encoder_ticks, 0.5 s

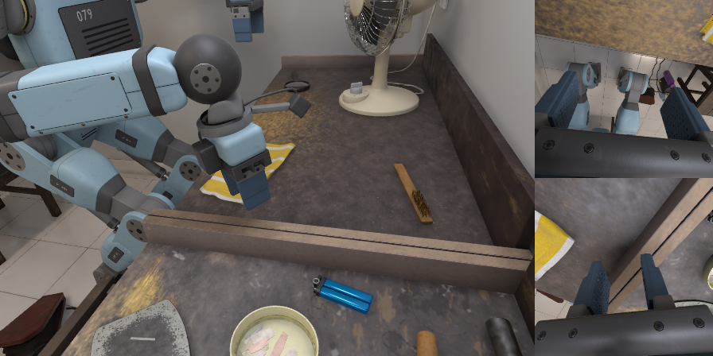R joints 66 56 -63 79 -104 86 -27, 690 -502 85, 15 5 -99, 71 -70 7, 38. L joints 92 12 -84 90 92 -96 79, 563 -32 211, 0 0 -100, 0 -100 0, 94. Torso joints 163. Camera 836 -865 357, -25 80 -55, 96 25 -8
2804,2687,1334,2948,863,3023,1745,38,3100,2185,1091,3075,3099,951,2941,94,163

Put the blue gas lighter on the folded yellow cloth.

2852,2569,1353,2670,778,2961,2042,44,3099,2185,1091,3075,3099,951,2941,94,163
